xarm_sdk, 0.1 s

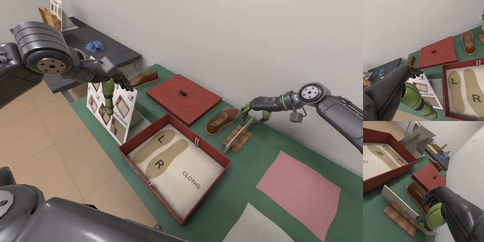R 566 -161 146, 3 8 -100, 33 94 9, 36, tips 15 21 124, 21 72 125, 4 72 125, -12 73 122, -28 75 109. L 389 298 311, -1 0 -100, -100 1 1, 96, tips 15 12 123, 21 -106 124, 4 -106 125, -13 -107 122, -28 -104 102. Base. Head 15 49. Camera 99 18 618, 62 17 -76, 26 -96 0
right.set_servo_cartesian([566.4, -160.5, 146.4, 175.1, 0.3, 160.4])
right.set_gripper_position(317)
right.move_thumb(15.0, 21.2, 124.2)
right.move_index(21.0, 72.0, 125.3)
right.move_middle(4.1, 72.0, 125.2)
right.move_ring(-12.4, 73.2, 121.7)
right.move_little(-27.6, 74.9, 108.9)
left.set_servo_cartesian([388.6, 298.5, 311.0, 179.7, 0.1, -90.4])
left.set_gripper_position(850)
left.move_thumb(15.0, 12.0, 123.1)
left.move_index(21.1, -105.7, 124.2)
left.move_middle(4.0, -106.2, 125.3)
left.move_ring(-12.6, -106.9, 121.5)
left.move_little(-28.2, -104.4, 102.2)
base.move(0.0, 0.0, 0.0)
head.move(15.2, 49.5)

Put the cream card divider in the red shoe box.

right.set_servo_cartesian([566.2, -159.7, 146.8, 175.1, 0.4, 160.4])
right.set_gripper_position(319)
right.move_thumb(15.1, 21.0, 124.3)
right.move_index(20.9, 71.7, 125.5)
right.move_middle(4.1, 72.2, 125.2)
right.move_ring(-12.4, 73.1, 121.7)
right.move_little(-27.5, 75.4, 109.0)
left.set_servo_cartesian([388.2, 299.5, 310.8, 179.7, 0.0, -90.4])
base.move(0.0, -0.6, 0.1)
